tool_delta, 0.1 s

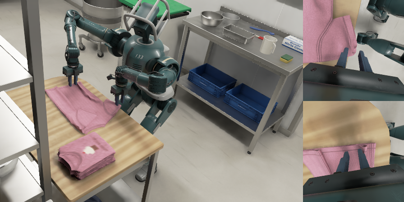R -330 1068 1579, -1 100 -2, 73 2 69, 26. L -34 1067 1442, 0 100 1, 72 -1 70, 30. Base. Camera 1892, 8 58 81, 99 -14 0

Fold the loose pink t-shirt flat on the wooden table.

R501504488500500500500 L498498487500500500500 B500500500
